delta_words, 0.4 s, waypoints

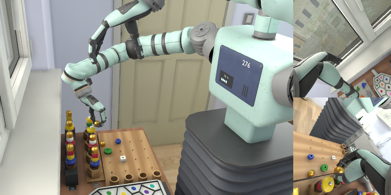R -147 563 877, 1 100 -1, 85 -1 -53, 15, tips 13 25 104, 20 51 105, 5 53 105. L -46 175 528, 0 100 0, 93 0 37, 81, tips 13 10 103, 18 -89 104, 3 -90 105. Base. Camera 705, 3 45 89, 100 -8 0

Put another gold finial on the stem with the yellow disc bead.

R left 28 away 8 tipaway 1 ccw 5 close 14t501508498i499496499m500496499 L right 1 near 1 tipaway 0 B500500500
